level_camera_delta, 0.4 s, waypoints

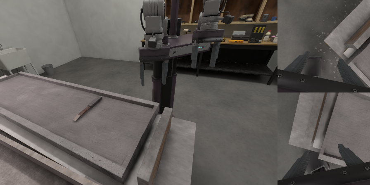R 46 265 472, -2 100 -7, -100 -2 -9, 80. L 283 232 548, -2 98 -19, -99 -4 -12, 80. Camera 540, -4 56 83, 100 7 0

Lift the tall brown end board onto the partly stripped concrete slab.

R508551380484544501500 L381573440465538503500
